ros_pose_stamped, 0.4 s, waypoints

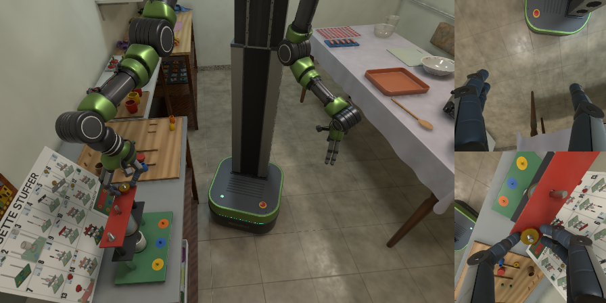R 706 -248 232, 17 -11 -98, 81 -55 20, 32, tips 0 -25 145, 12 24 147, -12 24 147. L 170 390 24, 0 0 -100, -100 0 0, 126, tips 0 75 145, 12 -74 147, -12 -74 147. Base. Camera 1054 168 809, -68 -20 -70, -26 97 -2
right_pose: {position: {x: 0.7056, y: -0.2478, z: 0.2323}, orientation: {x: 0.879, y: 0.466, z: 0.049, w: 0.089}}
right_gripper: {position: 0.0318}
right_thumb: {thumb_x: 0.0000, thumb_y: -0.0248, thumb_z: 0.1453}
right_index: {index_x: 0.0115, index_y: 0.0238, index_z: 0.1469}
right_middle: {middle_x: -0.0115, middle_y: 0.0243, middle_z: 0.1470}
left_pose: {position: {x: 0.1704, y: 0.3901, z: 0.0240}, orientation: {x: 0.708, y: -0.706, z: 0.001, w: 0.000}}
left_gripper: {position: 0.1261}
left_thumb: {thumb_x: 0.0000, thumb_y: 0.0752, thumb_z: 0.1454}
left_index: {index_x: 0.0115, index_y: -0.0741, index_z: 0.1465}
left_middle: {middle_x: -0.0115, middle_y: -0.0741, middle_z: 0.1465}
base: {forward: 0.0000, left: 0.0000, turn_left: 0.000}

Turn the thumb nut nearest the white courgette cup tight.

right_pose: {position: {x: 0.7044, y: -0.2487, z: 0.2330}, orientation: {x: 0.517, y: 0.851, z: 0.083, w: 0.051}}
right_gripper: {position: 0.0321}
right_thumb: {thumb_x: 0.0000, thumb_y: -0.0250, thumb_z: 0.1453}
right_index: {index_x: 0.0115, index_y: 0.0244, index_z: 0.1469}
right_middle: {middle_x: -0.0115, middle_y: 0.0245, middle_z: 0.1470}
left_pose: {position: {x: 0.1703, y: 0.3901, z: 0.0240}, orientation: {x: 0.708, y: -0.706, z: 0.001, w: 0.000}}
base: {forward: 0.0001, left: 0.0000, turn_left: 0.000}
